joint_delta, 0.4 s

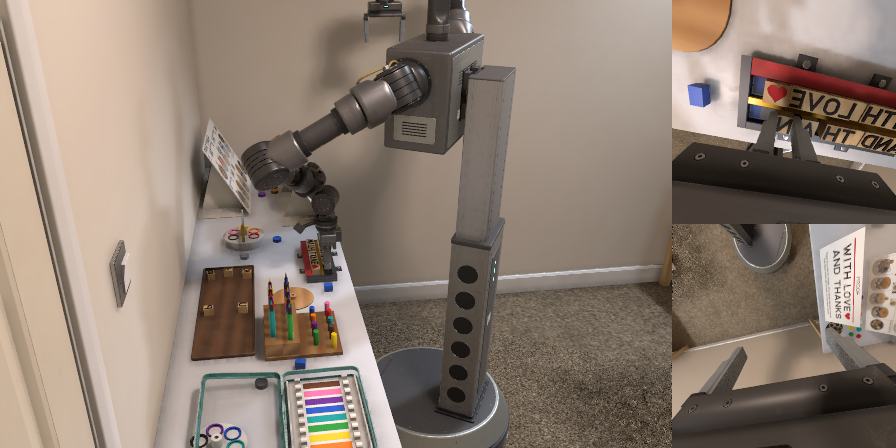R joints 168 45 -130 125 -84 52 -149, 342 -352 1389, 0 0 -100, 84 54 0, 110. L joints 60 35 -117 118 -60 -42 20, 283 237 810, -1 0 -100, 54 -84 -1, 20. Torso joints 877. Base. Camera -449 1698 1706, 39 -82 -42, -90 -43 -1

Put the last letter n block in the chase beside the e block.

L500489503490498505503480 B500500500
